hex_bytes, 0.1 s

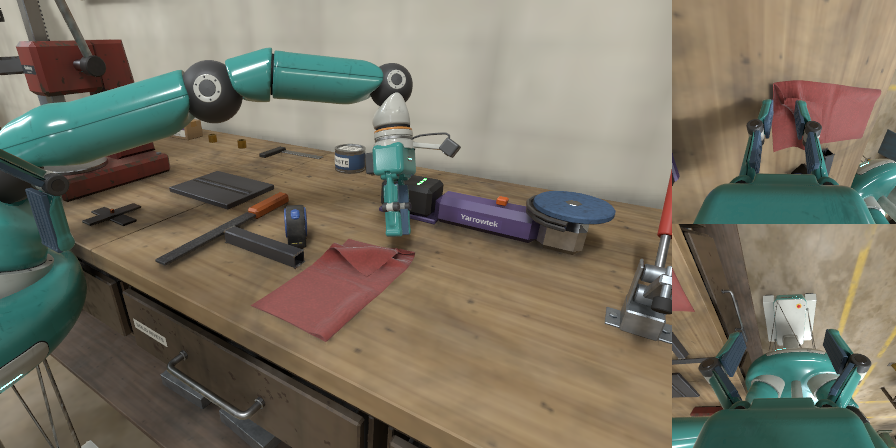R -234 142 216, 0 100 0, -56 0 -83, 96. L 102 296 608, 5 91 -41, -50 -33 -80, 28. Camera 346, 0 43 90, 100 1 0

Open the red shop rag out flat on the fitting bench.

8008008008008008000007FC85278A8687DF72AA54
